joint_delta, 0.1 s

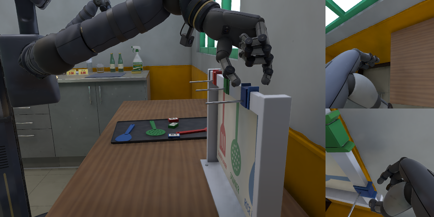R joints 137 86 -113 55 50 -64 -22, 381 -885 318, -26 -60 -75, 91 -42 3, 21, tips 15 22 124, 16 72 125, 6 43 74, -10 40 66, -21 39 60. L joints 120 56 -77 93 87 -98 36, 527 307 438, 0 0 -100, -100 0 0, 96, tips 15 12 123, 21 -106 124, 4 -106 125, -13 -107 122, -28 -104 102. Torso joints 640. Base. Camera 59 -1209 377, 42 87 -24, 90 -44 -3

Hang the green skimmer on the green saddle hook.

R506484514481501487482499t500500500i500500500m499500500r500500500l500500500 B500500500
